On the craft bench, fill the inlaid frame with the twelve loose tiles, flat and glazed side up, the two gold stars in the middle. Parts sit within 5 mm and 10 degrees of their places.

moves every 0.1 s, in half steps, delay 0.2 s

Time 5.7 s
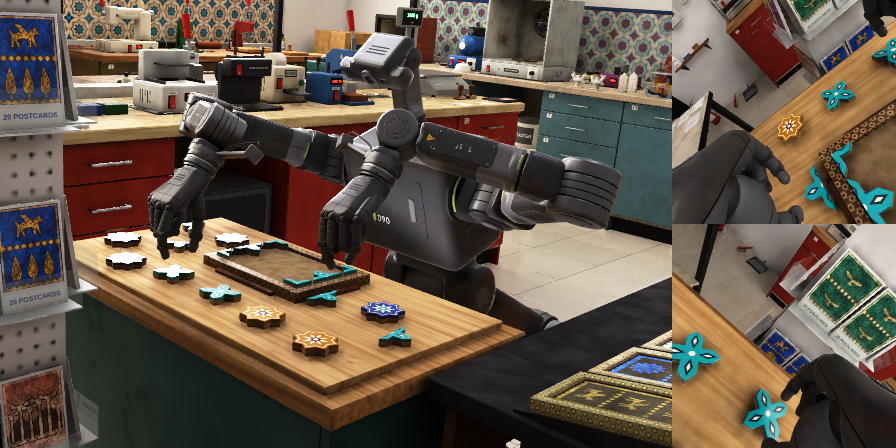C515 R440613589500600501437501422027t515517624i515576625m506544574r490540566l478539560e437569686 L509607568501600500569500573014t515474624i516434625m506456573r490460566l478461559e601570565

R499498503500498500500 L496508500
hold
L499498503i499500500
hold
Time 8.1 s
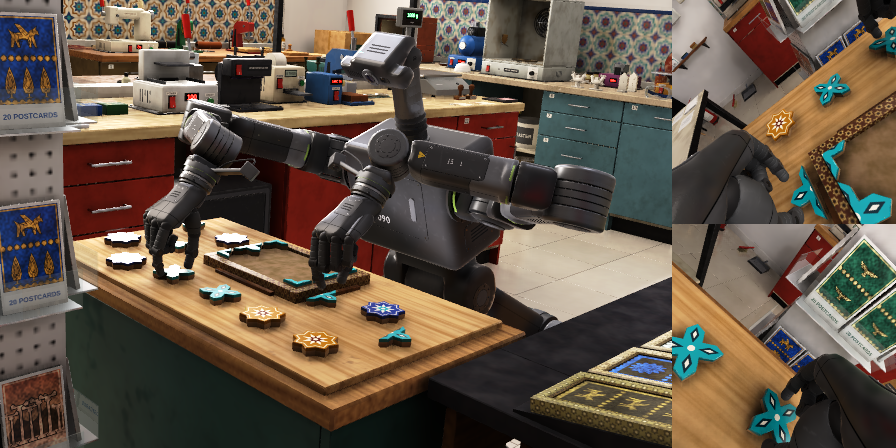C515 R440619588500600500438500421029t515516624i515577625m506544574r490540566l478539560e437573685 L506613567500600500569500572017t515476624i515431625m506456574r490460566l478461560e600572564

R502508503
R500510504
R499510503
R499498503
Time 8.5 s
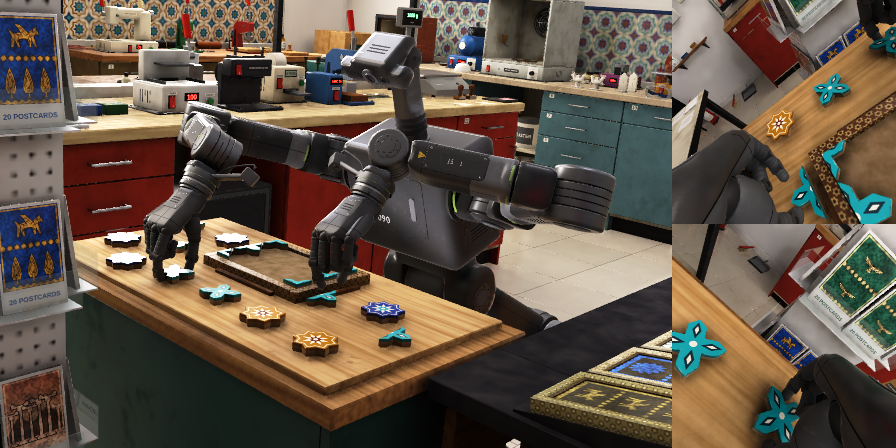C515 R440621588500600500438500421029t515516624i515577625m506544574r490540566l478539560e437574685 L506613568500600500569500572017t515476624i515431625m506456574r490460566l478461560e600572564

hold
hold
hold
Ri500501500
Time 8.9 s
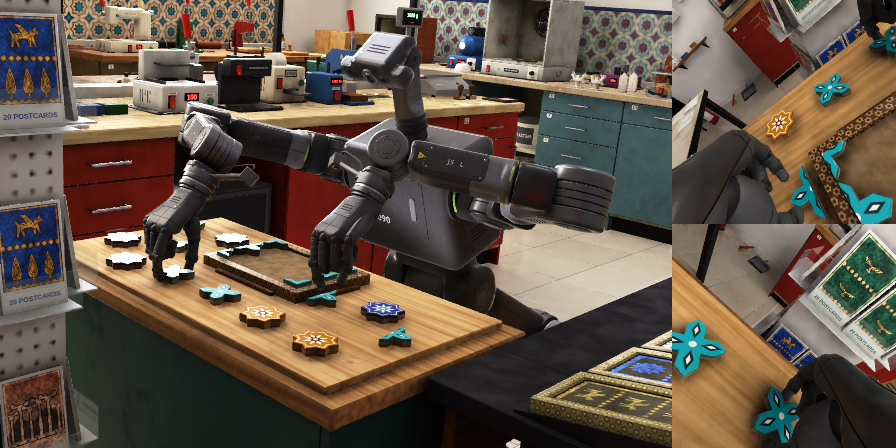C515 R440621588500600500438500421029t515516624i515576625m506544574r490540566l478539560e437574685 L506614567500600500569500572017t515476624i515431625m506456574r490460566l478461560e600572564

hold
Rt500503500i500498500
R499496503499502498500t500505500i500496500
R499494503
Rt500504500i500496500
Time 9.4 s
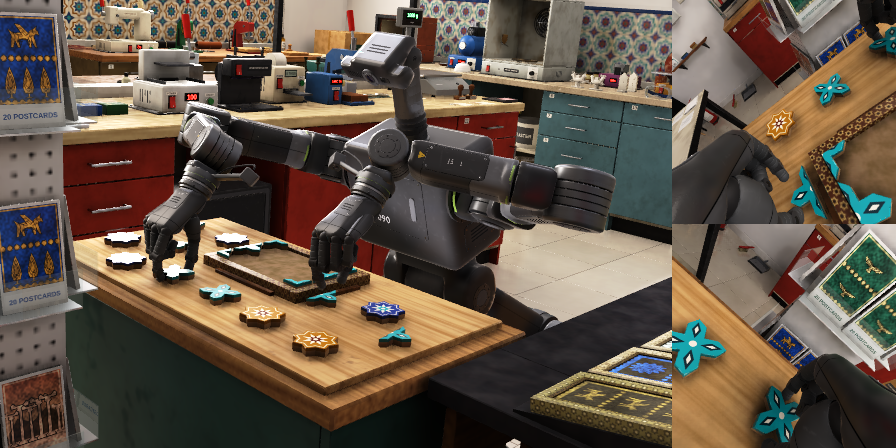C515 R440621588500600500438500422027t515517624i515576625m506544574r490540566l478539560e437574685 L506613568500600500569500572017t515476624i515431625m506456574r490460566l478461560e600572564

R501494502t500504500i500496500
Ri500496500
Rt500504500i500496500
Rt500504500i500496500
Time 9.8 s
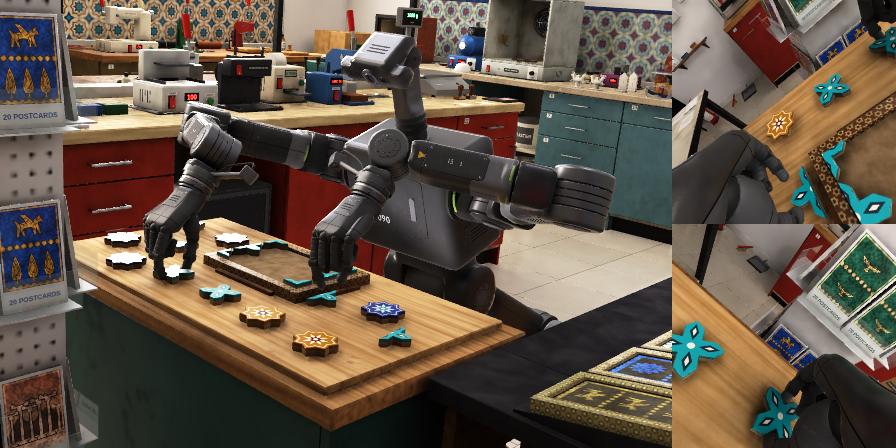C515 R440621588501600500437500422020t515523624i515571625m506543574r490540566l478539560e437574685 L506613568500600500569500572017t515476624i515431625m506456574r490460566l478461560e600572564

Rt500502500i500498500 Lt500501500i500499500
R502490503t500506499i500494499m500500498r500500498l501500499 L499506503
R502476503t500510498i501490498m500500497r500500497l501500497 L499516503
R510452508498496501500t501511497i502489497m500500497 L501524502
R524436516498490501500t501510498m500500497r500500497l501500497 L501524502
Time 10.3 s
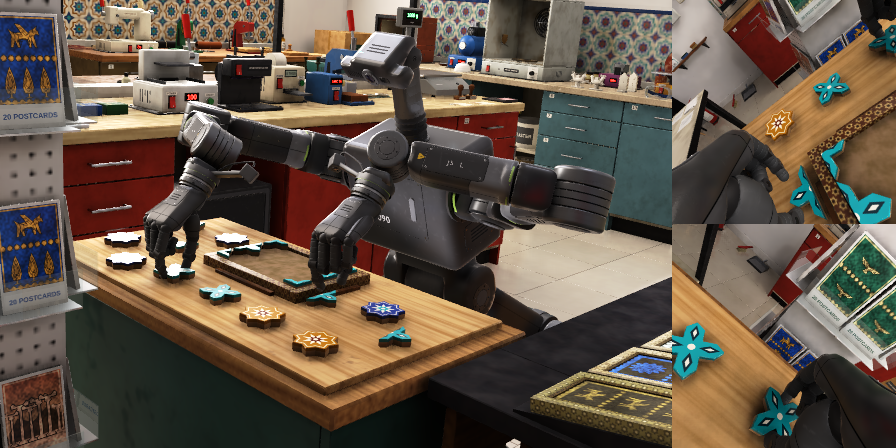C515 R440619588501600500437500422017t515524625i515570625m506543573r490540565l479539559e437574685 L506615568500600500569500572018t515477624i515430625m506456574r490460566l478461560e600573564

R547442528500478500500t501507499i501493499m500500497r500500497 L500520504
R569458541500466500500t501509498i500491498m500500497l500500498e492480530 L500514504
R584480550500460500500t501511498i500490498m500500497r500500497l500500498e489490532 L501508502
R593494554500456500500t501512497i501488497m500500497l500500498e487498533 L501506502
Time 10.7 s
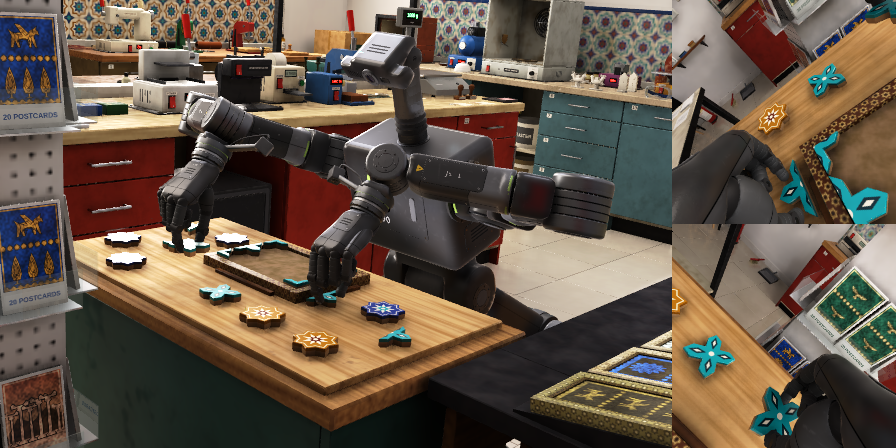C515 R447608592500600499447500415016t515525624i516569625m506544569r490540562l479540556e437569688 L506620568500600500569500572019t515477624i515430625m506456574r490460566l478461560e600575564

R598506555502452499500t501514497i502486497m500500497r500501497l500501498
R596512555502454499500t501515496i502485496m500500497l500501498 L498502501
R584516547500460500500t501516496i502484496r500501498l500501498
R566514537499468498500m500501498r500501498
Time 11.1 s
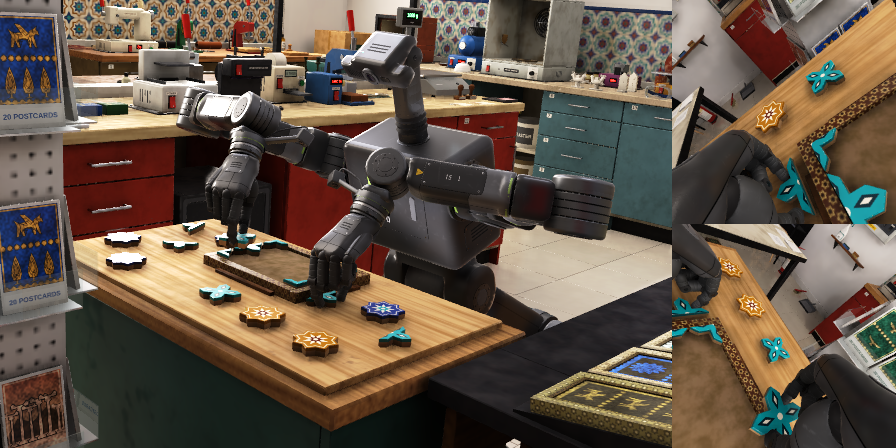C515 R467608603500600500478500402016t515525624i515569625m506544565r490541559l479540553e434568695 L506621568500600500569500572019t515477624i515430625m506456574r490460566l478461560e600576564

R542508524501480497500l500501499
R522504513502490499500t501513497i502487497m500501499r499501499 Lt500499500
R509500507t501512497i502488497r499501499
Rt500507499i501493499 Li500498501
